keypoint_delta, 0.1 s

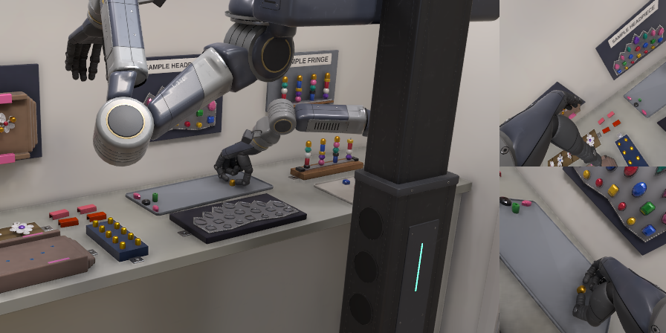R -12 606 1697, -5 100 3, -83 -5 55, 11, tips 17 29 106, 18 65 108, 6 44 74, -10 40 66, -21 39 60. L -285 285 1377, 0 100 0, 57 0 -82, 96, tips 15 12 123, 21 -106 124, 4 -106 125, -13 -107 122, -28 -104 102. Base. Camera 1434, 2 31 95, 100 -6 0

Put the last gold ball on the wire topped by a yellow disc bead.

R500503501495500503503501498t501503500i500495500m500500500r500500500l500500500 L500500500500500500500500500
